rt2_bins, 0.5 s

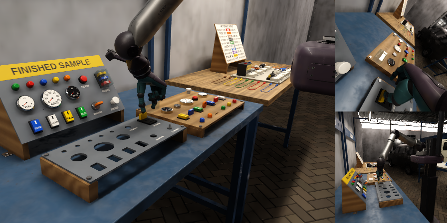R 583 30 55, 1 1 -100, 0 -100 -1, 22, tips 15 21 125, 15 73 125, 7 43 74, -10 40 66, -22 39 59. Base. Camera 58 682 335, 53 -78 -33, -82 -57 4

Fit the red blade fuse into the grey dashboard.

0 117 70 140 128 128 128 195 127 129 127 128 128 128 128 128 128 128 128 128 128 128 128 128 128 128
